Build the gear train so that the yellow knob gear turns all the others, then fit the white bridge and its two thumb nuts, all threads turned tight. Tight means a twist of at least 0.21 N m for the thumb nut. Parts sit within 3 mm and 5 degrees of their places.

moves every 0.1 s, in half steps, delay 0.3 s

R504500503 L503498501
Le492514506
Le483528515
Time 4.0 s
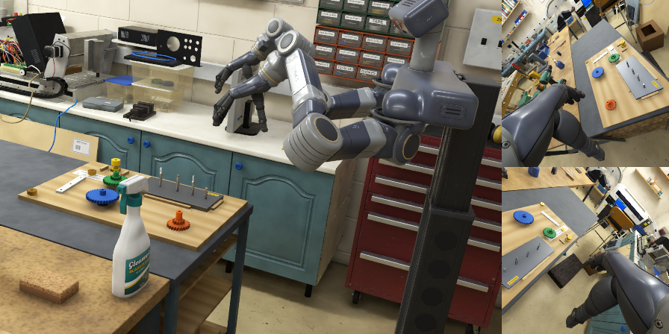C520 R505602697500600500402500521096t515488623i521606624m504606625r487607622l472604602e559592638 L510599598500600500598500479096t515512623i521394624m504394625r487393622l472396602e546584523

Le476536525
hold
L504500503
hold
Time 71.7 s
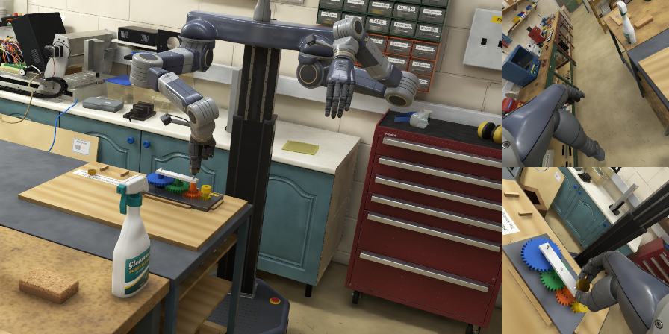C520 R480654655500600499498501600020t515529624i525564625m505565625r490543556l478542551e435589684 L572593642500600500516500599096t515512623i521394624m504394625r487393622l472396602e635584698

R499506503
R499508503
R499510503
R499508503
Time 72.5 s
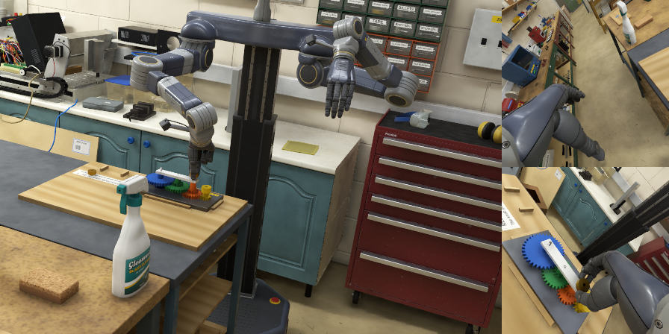C520 R479658655501600499498501600020t516529624i524564625m506564625r490543556l478542551e435591684 L572593642500600500516500599096t515512623i521394624m504394625r487393622l472396602e635584698

R499500503500504500500t500513497i499493499m500494498
R499498503503516501500t500514496m500493498
R499496503503534501500i499493498e486502507
R499498503501564502500
R500498504500592500500m499493497e439516534
R500498504499604498500
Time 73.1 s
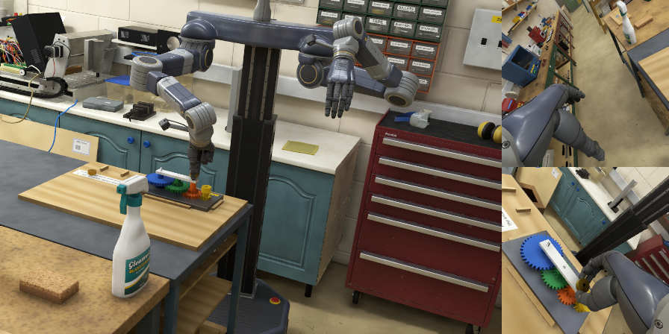C520 R479658655500600500507500600020t515529624i524564626m507565625r490543556l478542551e434592685 L572593642500600500516500599096t515512623i521394624m504394625r487393622l472396602e635585698

R499498503499606498500e418510561
R499498503500606500500
R499498503500604500500e428502572
R499498503499604498500
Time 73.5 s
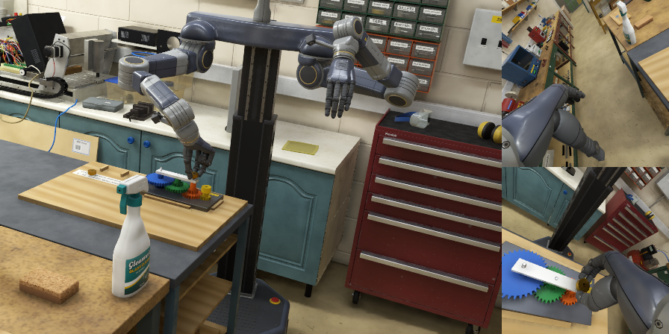C520 R479658655500600500576500564020t515529624i524564625m506564625r490543556l478542551e418595695 L571593642500600500516500599096t515512623i521394624m504394625r487393622l472396602e635585698

R499498503500604500500e444474569
R501498502500592500500
R500498500500580500500t503514496e480432527
R500498500498572501500
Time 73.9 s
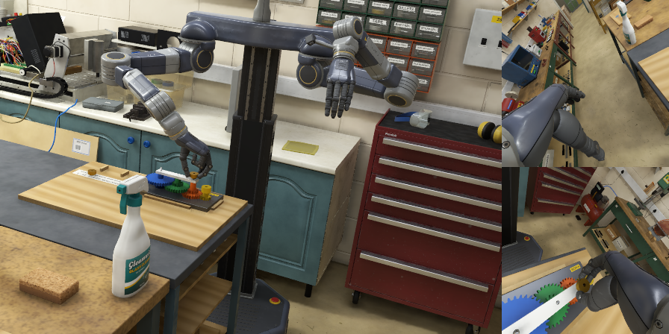C520 R479658655500600500600500500020t514530624i524564625m506565625r490543556l478542551e403593711 L572593642500600500516500599096t515512623i521394624m504394625r487393622l472396602e635585698

R500498500498558501500e514412491
R500498500499548498500
R499498503499544498500e524446484
R500498504500542500500e511486490
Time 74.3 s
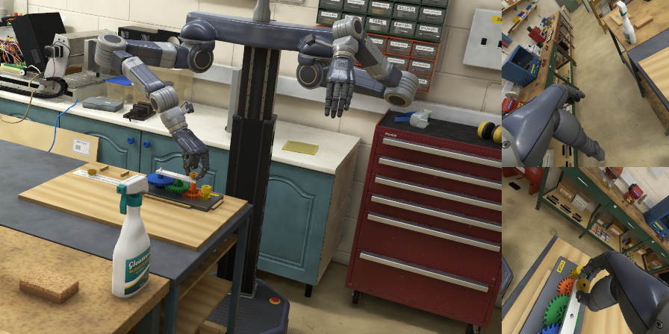C520 R479658655499600500583501444020t515530624i524564625m506565625r490543556l478542551e402576714 L572593642500600500516500599096t515512623i521394624m504394625r487393622l472396602e635585698

R500500504500546500500
R499500503500558500500
R499498503500568500500
R501498502500576500500e516564468
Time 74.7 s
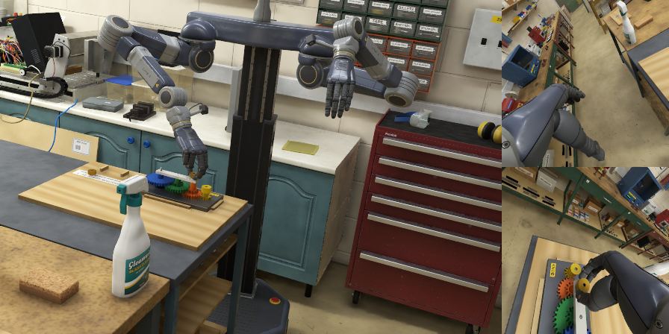C520 R479658655500600501560501420020t515530624i524564625m506565625r490543556l478542551e404571713 L572593642500600500516500599096t515512623i521394624m504394625r487393622l472396602e635584698

R500498500500590500500
R500498500500602500500e560550427
R500498500501608502500
R500498500501602502500e581542428
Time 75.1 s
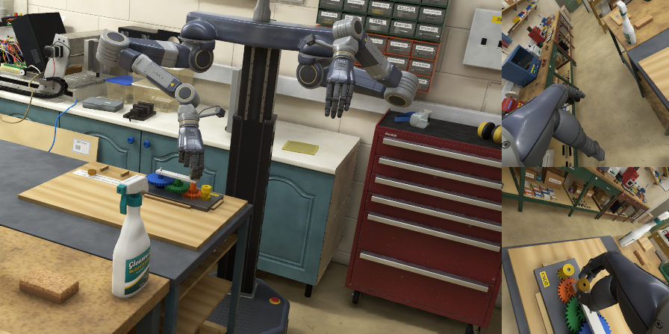C520 R480658655501600501511500401020t515530624i524564625m506565625r490543556l478542551e406585707 L572593642500600500516500599096t515512623i521394624m504394625r487393622l472396602e635585698

R499498503501586502500
R499498503501564502500
R497498504501534502500
hold
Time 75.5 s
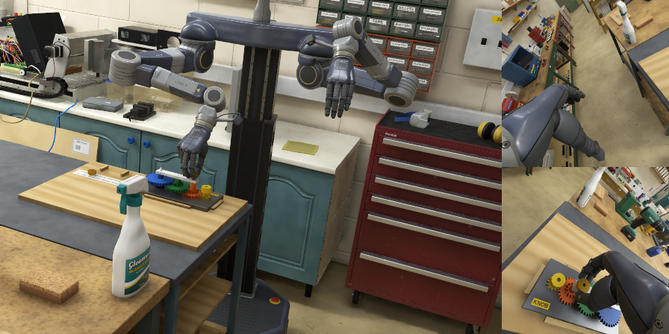C520 R480658655501600500439501420020t515530624i524564625m506565625r490543556l478542551e422594692 L572593642500600500516500599096t515512623i521394624m504394625r487393622l472396602e635585698

hold
Rt502509498i499495499m500495499
R499498503501498502500t500502500i500499500m500499500
R499498503501488502500t500499500i500501500m500501500
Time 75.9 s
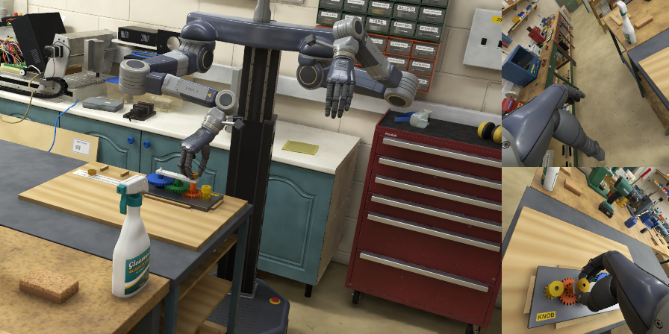C520 R480658655500600500424500436020t515530624i524564625m506565625r490543556l478542551e425597690 L572593642500600500516500599096t515512623i521394624m504394625r487393622l472396602e635585698

R499498503500470500500t500498500i500502500m500502500
R497500504499436498500t500497500i500503500m500504500e447466534
R497500504502408499500t500495500i500504500m500505500r500500501l500500501
R497498504502396499500r500498503l500499504e423454570
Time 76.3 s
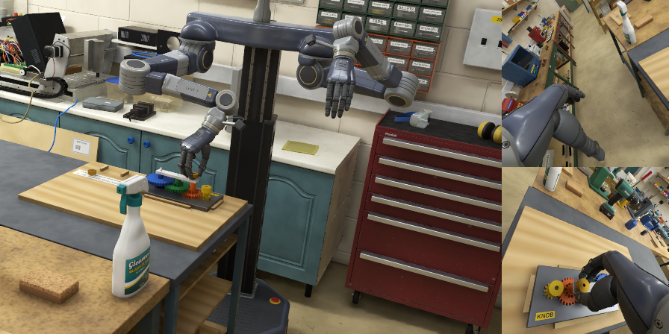C520 R480658655499600500428500430023t515528625i524566626m506566625r490543556l478542551e423595691 L572593642500600500516500599096t515512623i521394624m504394625r487393622l472396602e635585698

R497500504499396498500i500502500m500501500r500499503l500499503
R497500504499402498500r500498506l501498505e441452572
R500500504500406500500r500499504l501500503e470434548
R499498503499422498500m501500500r500500504l500500503
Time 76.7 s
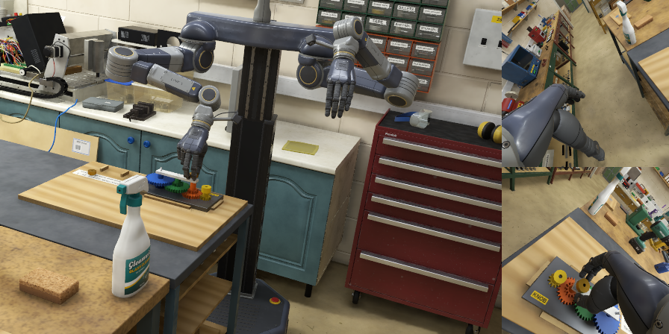C520 R480658655499600501499501400033t515523625i524570626m506571625r490542559l478541554e407586705 L572593642500600500516500599096t515512623i521394624m504394625r487393622l472396602e635585698

R500496500499442498500r500500502l500500502e508428507
R499498498499454498500r500500502e514448498
R499498498499458498500e502482504
R498498501499458498500r500500502l501500501
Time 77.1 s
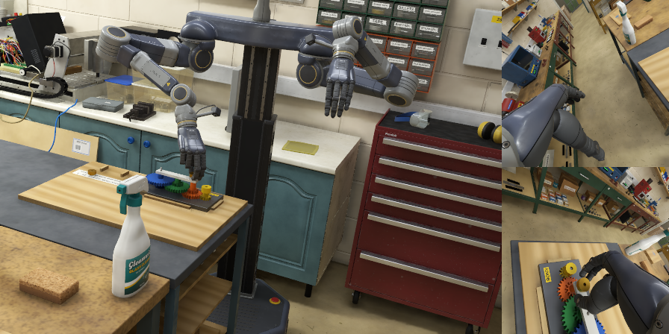C520 R479658656499600501551501414033t515523625i524570626m506571625r490541564l478540557e404571712 L572593642500600500516500599096t515512623i521394624m504394625r487393622l472396602e635585698

R496498502500454500500r500499501
R499500503500446500500
R502500504500442500500l500499501
R501498502500438500500e502566490
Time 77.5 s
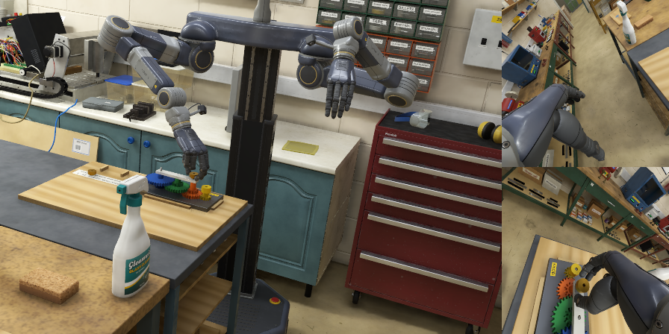C520 R479658655499600500576501435033t515523625i524570626m507571625r490541566l479540559e403573714 L572593642500600500516500599096t515512623i521394624m504394625r487393622l472396602e635585698

R501498502500422500500
R501500502500404500500e538548449
R501500502500394500500
R501500502500392500500e571516422
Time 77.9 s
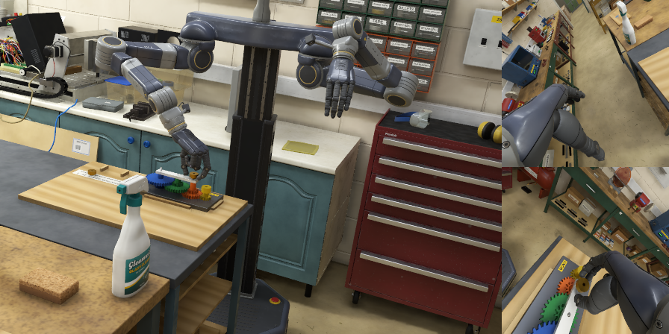C520 R479658655499600500597501476033t515523625i524570626m507571625r490540566l479539560e403590712 L571593642500600500516500599096t515512623i521394624m504394625r487393622l472396602e635585698

R501500502501394502500
R499500503499394503500e586490426
R499500503498394501500
R499498503498396501500e582484448
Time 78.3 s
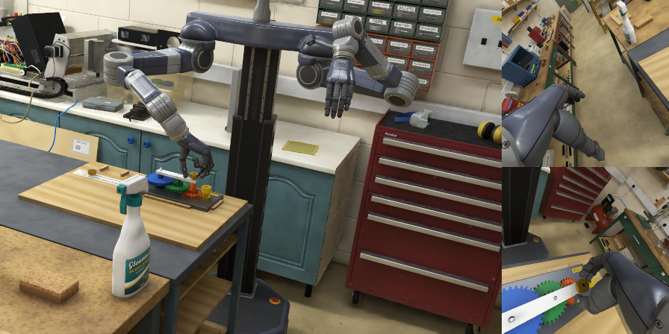C520 R479658655501600500585499552033t515523625i524570626m507571625r490540566l479539560e417594696 L572593642500600500516500599096t515512623i521394624m504394625r487393622l472396602e635584698

R499498503499412503500
R498498501499434503500
R496498502501462502500
hold
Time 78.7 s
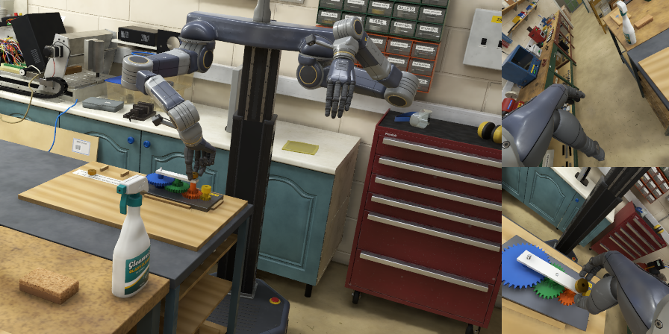C520 R480658655501600500523500597033t515523625i524570626m507571625r490540566l479539560e433591685 L572593642500600500516500599096t515512623i521394624m504394625r487393622l472396602e635585698

hold
R498500501
hold
hold
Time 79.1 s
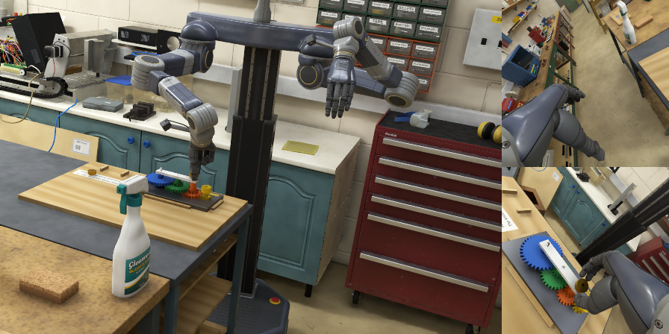C520 R480658655500600501499499600033t515523625i524570626m507571625r490540566l479539560e436591683 L572593642500600500516500599096t515512623i521394624m504394625r487393622l472396602e635585698

Re499512503
Re499520503
Rt500506500i499494500m500495500e501520502
hold
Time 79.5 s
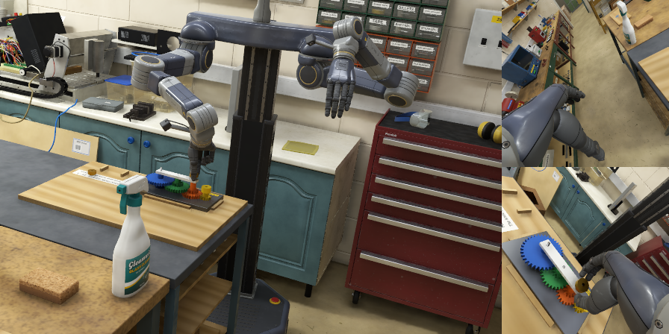C520 R480658655500600501500499600033t515523625i524570626m507571625r490540566l479539560e436592683 L572593642500600500516500599096t515512623i521394624m504394625r487393622l472396602e635585698

Rt500506500i500494500m500495500
Rt500505500i500499500m500495500
Rt500501499i500497499m500499499
Rt501507498i499495499m499497499r500500499l500500499
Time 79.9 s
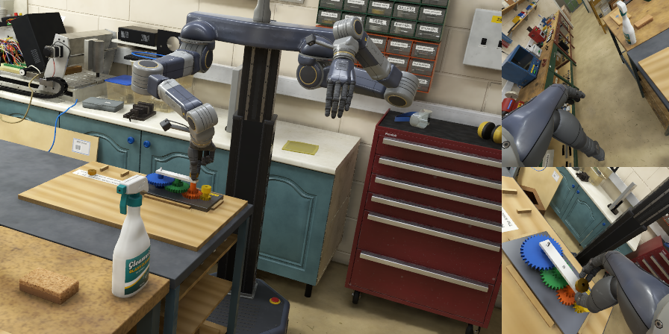C520 R480658655500600501500499600024t515527625i524566626m507566625r490540566l479539560e436594684 L572593642500600500516500599096t515512623i521394624m504394625r487393622l472396602e635585698

R499500503497504499500t501512497i499492498m499495498r500500497l501500497
R496500502497518499500t501515496i499491498m500493498
R496500502497540499500i499491497r500500497l501501497e475504512
R496500502498570501500t502512497i499492498m500494498r500500497l501501497
R496500502500594500500t503511497r500500497e437518539
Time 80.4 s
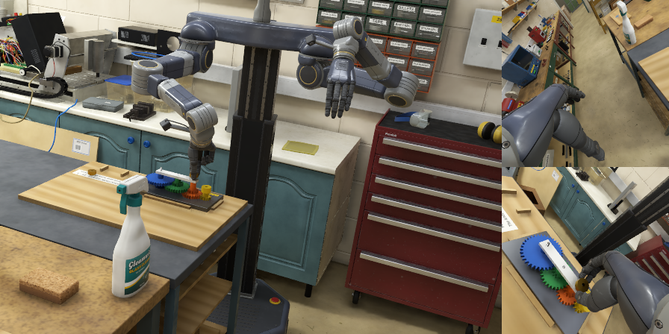C520 R480658655500600500503500600021t515529624i524565626m506565625r490540564l479539558e434595685 L572593642500600500516500599096t515512623i521394624m504394625r487393622l472396602e635585698

R495500503499604498500t504513497i498492498r500500497l500500498
R495500504499606498500t504514496i498491497m500493497r500500497l500500498
R497500504499606498500t504515496r500501497l500500498
R497500504499606498500l500501498e428518581
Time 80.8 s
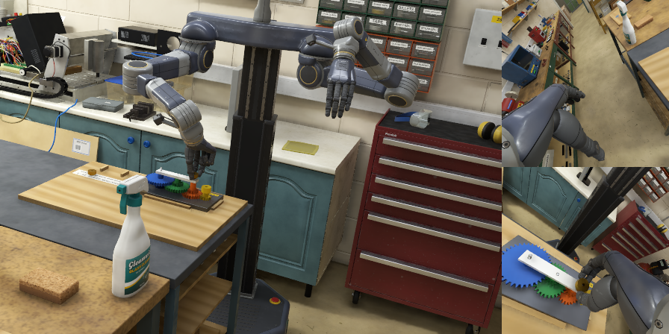C520 R480658655499600500557501582021t513529624i525565626m506565625r490540560l479540555e421598693 L572593642500600500516500599096t515512623i521394624m504394625r487393622l472396602e635585698

R497500504499606498500
R497500504499602498500t504515496r499501499l500501499e446492572
R497500504499592498500
R497500504500582500500
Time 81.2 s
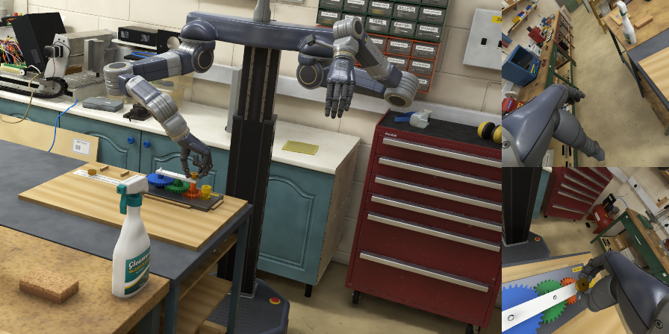C520 R479658655499600500599501516021t514529624i524565625m507564625r491540557l479540552e406602710 L572593642500600500516500599096t515512623i521394624m504394625r487393622l472396602e635585698

R497500504500576500500t504515496r500502499l500501499e483456519
R500500504498568501500e492440502
R501500506498562501500
R501500506499562498500
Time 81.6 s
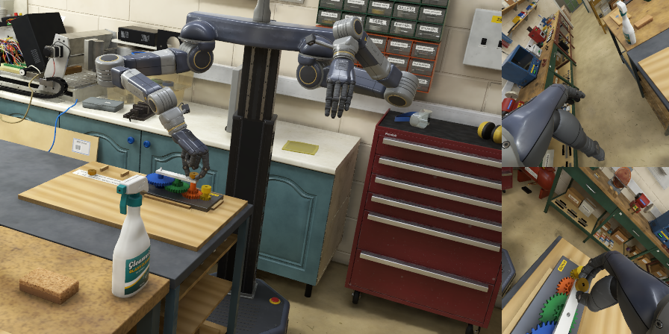C520 R479658655500600500587501450021t514529624i524565625m507564625r490541557l478541551e399595719 L572593642500600500516500599096t515512623i521394624m504394625r487393622l472396602e635585698

R501502506499570498500
R502500504500576500500
R502500504500584500500e535552457
R502500504500594500500
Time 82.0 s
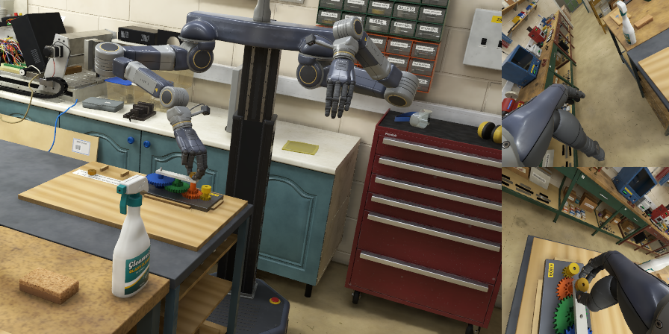C520 R479658655500600500552500415020t515529624i524565625m507564625r490543556l478542551e400594718 L572593642500600500516500599096t515512623i521394624m504394625r487393622l472396602e635585698

R503500501500602500500e572552424
R503500501500606500500
R503500501499598503500e589544431
R503500501501582502500e575520444
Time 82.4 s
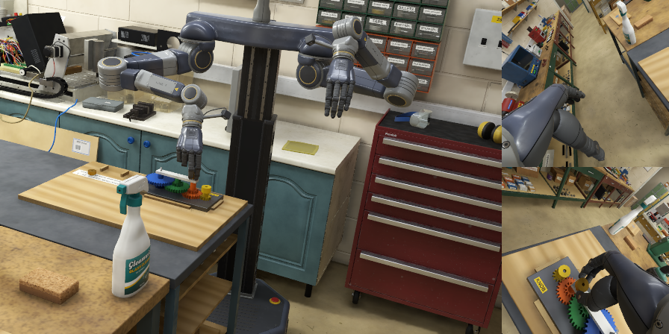C520 R479658655501600500488500401021t515529624i524565625m507564625r490543556l478542551e410605707 L571593642500600500516500599096t515512623i521394624m504394625r487393622l472396602e635585698

R501500502501556502500t505516496m499494498e551494458
R501500502501526502500
R501500502501508502500
hold
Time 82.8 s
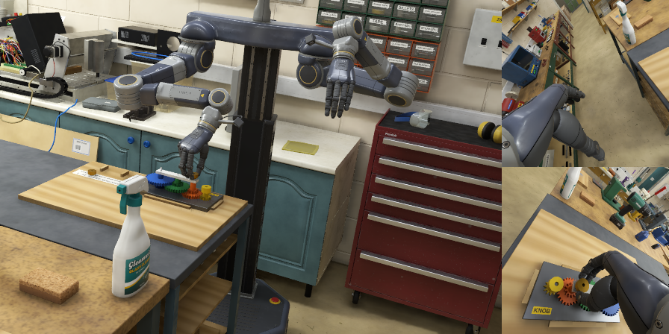C520 R479658655501600499428500430021t514529624i524564625m507564625r490543556l478542551e424610695 L572593642500600500516500599096t515512623i521394624m504394625r487393622l472396602e635585698

hold
Rt503509498i499495499m500497499e500488496
R500500500500498500500t500501500i500499500m500499500
R500500500500486500500t500499500i500501500m500501500e488472499
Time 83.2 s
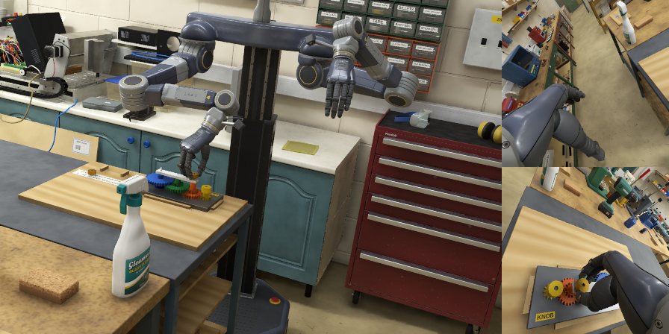C520 R479658655500600499424500436021t514529625i524564625m506564625r490543556l478542551e426610694 L572593642500600500516500599096t515512623i521394624m504394625r487393622l472396602e635585698

R499500503501468502500t500498500i500503500m500503500
R499500503501436502500t501497500i500504500m500504500e448466529
R497500504500408500500t501495500i500505500m500505500r500499502l500499501
R495498504500396500500t501497500r500498504l500498504
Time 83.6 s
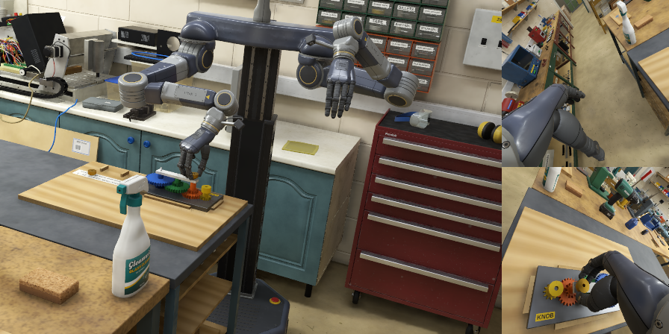C520 R480658655500600499432499427025t514526625i524566625m506566625r490543556l478542551e423605694 L572593642500600500516500599096t515512623i521394624m504394625r487393622l472396602e635585698

R496498506500394500500r500499503l501497504
R497498504500400500500m501501500r500499506l501499505e440450570
R499500503500408500500
R500498500500420500500r500499504l500500503
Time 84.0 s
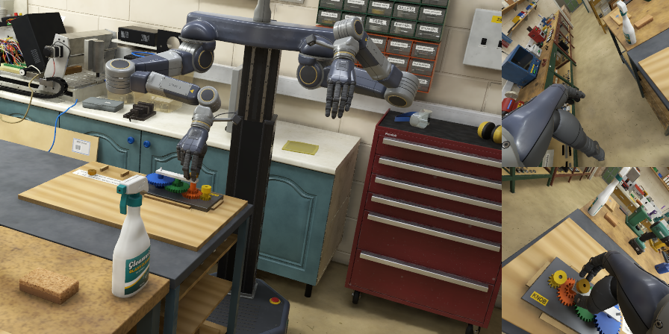C520 R480658655500600500489500401033t515523625i524571626m506571625r490541559l478540553e406597709 L572593642500600500516500599096t515512623i521394624m504394625r487393622l472396602e635585698

R500498500500434500500r500500502e494436510
R497498499499444498500r500500502l500500502
R497498499499446498500
R498498501500446500500
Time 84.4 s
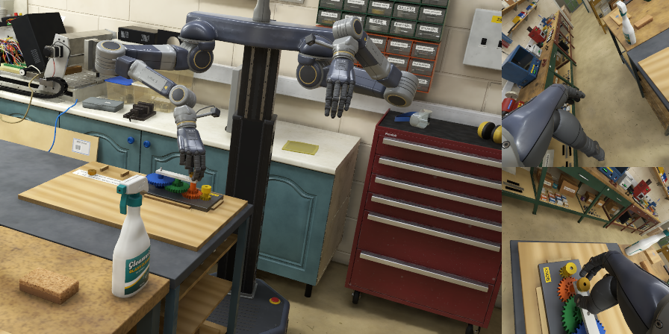C520 R479658655499600500552501415034t515523625i524571626m507571625r490540564l478539558e401583716 L572593642500600500516500599096t515512623i521394624m504394625r487393622l472396602e635584698

R498498501500444500500e497544499
R499498503500440500500
R501498502500434500500e510552484
R501500502500418500500
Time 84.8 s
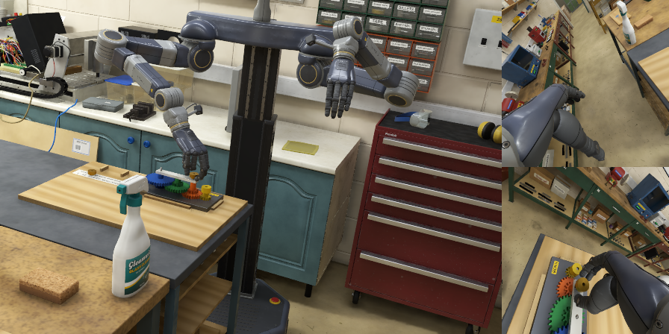C520 R479658655499600500582501443034t515523625i524571626m507571625r490540566l478539559e400584716 L572593642500600500516500599096t515512623i521394624m504394625r487393622l472396602e635584698

R501500502500402500500e542542444
R503500501500394500500
R503498501498394501500e569506423
R502498504498394501500e577490424
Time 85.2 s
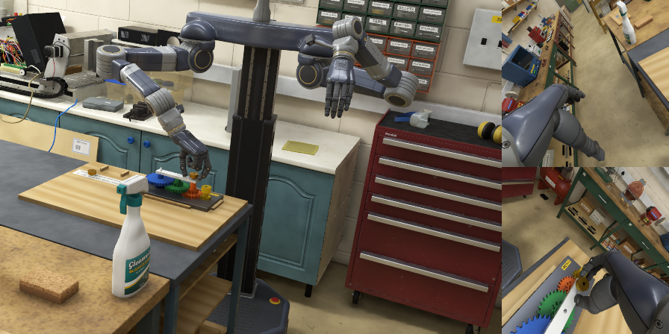C520 R479658655500600500600500497034t515523625i524571626m507571625r490540566l478539559e406595709 L572593642500600500516500599096t515512623i521394624m504394625r487393622l472396602e635585698

R500498504499394503500
R499500503499394503500e585486437
R499500503499398503500
R498500501499414503500e568484461
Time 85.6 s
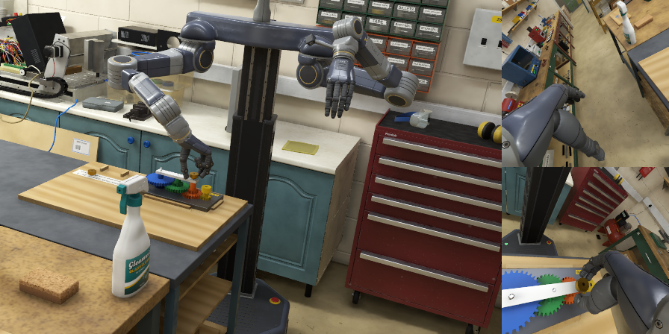C520 R479658655501600499571500570034t515523625i524571626m507571625r490540566l478539559e421595693 L572593642500600500516500599096t515512623i521394624m504394625r487393622l472396602e635585698

R498498501501436502500
R499498503501466502500
R497500504
R496500502498498501500
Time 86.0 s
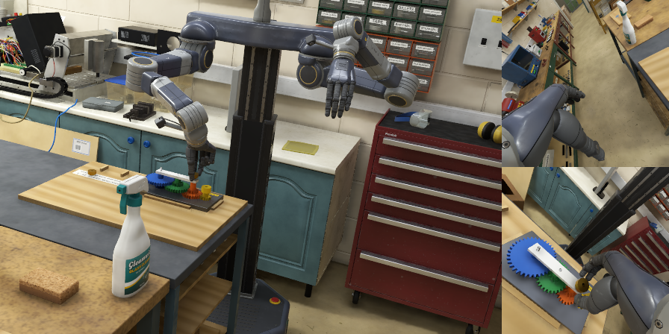C520 R480658654500600500509500600034t515523625i524571626m507571625r490540566l478539559e435592684 L572593642500600500516500599096t515512623i521394624m504394625r487393622l472396602e635584698

hold
Rt500507500i500494500m500495500
R499500503500502500500
Rt500506500i499494500m500495500
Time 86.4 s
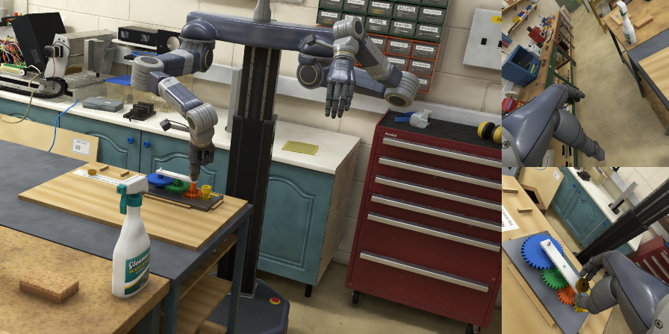C520 R479658654500600499499501600034t515523625i524571626m507571625r490540566l478539559e436592684 L572593642500600500516500599096t515512623i521394624m504394625r487393622l472396602e635585698

Rt500505500i499499500m500495500
Rt500503499i499497499m500498499
Rt501509497i499495498m500497498r500500498l501500499
R499500503500504500500t501511497i499494499m499496498r500500497l501500497
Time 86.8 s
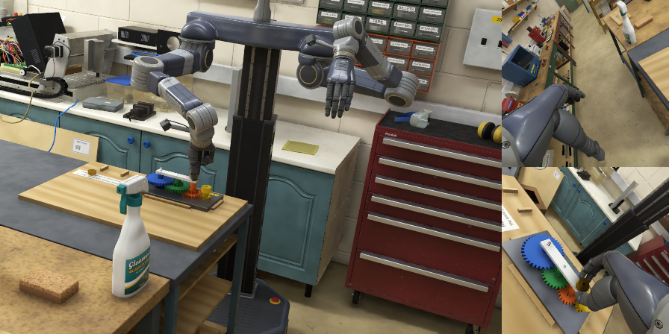C520 R480658655500600500500500600023t515529625i524566626m507566626r490540566l478539559e436592684 L572593642500600500516500599096t515512623i521394624m504394625r487393622l472396602e635585698

R497498504500516500500t501510497r500500497
R497498504499534498500i500494499r500500497l501500497e477502511
R498498505499566498500r500500497
R497498504500594500500i499494498r500500497l500500498e436516537
R495500504499604498500
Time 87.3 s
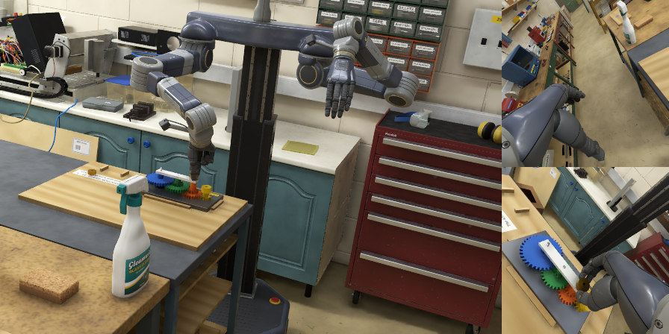C520 R479658654500600500509500600021t514530624i524565626m506566625r490540563l479539556e433592685 L572593642500600500516500599096t515512623i521394624m504394625r487393622l472396602e635585698

R497498504499604498500t502511497r500501497l500500498e419514563
R497498504499604498500t503512497i499494498m500495498l500501498e424506567
R497500504500606500500t503513496i499493498
R497500504500606500500m500494498r499501498l500501499e434490576
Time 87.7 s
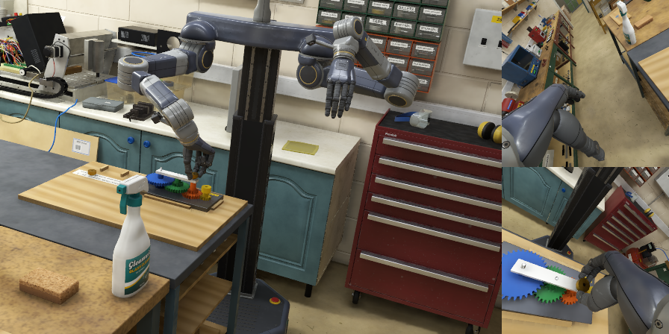C520 R479658655500600499571501570021t513530624i524565625m506565625r490540559l479540554e417596696 L572593642500600500516500599096t515512623i521394624m504394625r487393622l472396602e635585698

R499498503499602498500l500501499
R499498503497590499500r500501499l500501499e463458548
R499498503498578501500e481426525
R498500501500570500500
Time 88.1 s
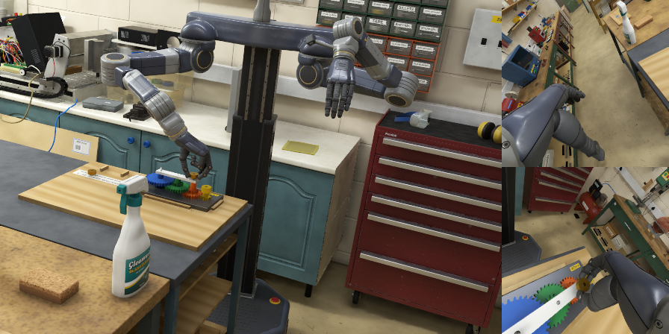C520 R479658655500600500599500488020t514530624i524565625m506565625r490542556l478541552e403593712 L572593642500600500516500599096t515512623i521394624m504394625r487393622l472396602e635585698

R498500501499558498500e509416496
R499498503498548501500
R499498503500544500500e518450487
R499500503502544499500e499504498
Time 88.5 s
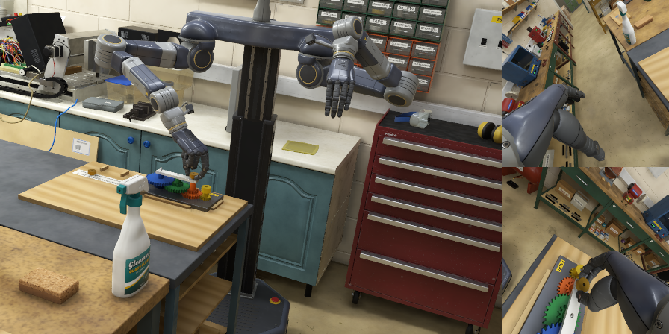C520 R479658655500600500582500443020t514530624i524565625m506565625r490542556l478542551e402576715 L572593642500600500516500599096t515512623i521394624m504394625r487393622l472396602e635585698

R500500504500550500500
R499500503500560500500
R499500503500570500500
R500498500498582501500
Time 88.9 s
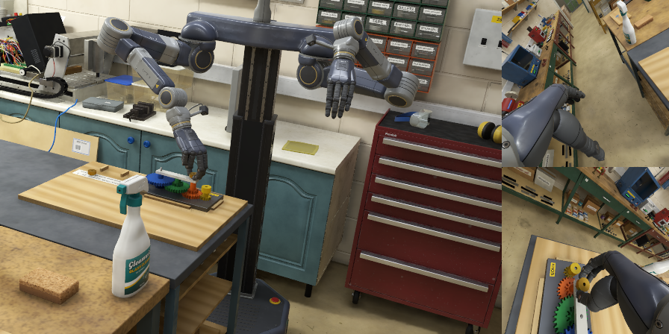C520 R479658655500600500559500419020t514531624i524565625m506565625r490542556l478542551e403574713 L572593642500600500516500599096t515512623i521394624m504394625r487393622l472396602e635585698

R500498500498594501500i498491498r499501499e544558439
R500498500500604500500
R500498500500606500500e578548423
R498500501500596500500
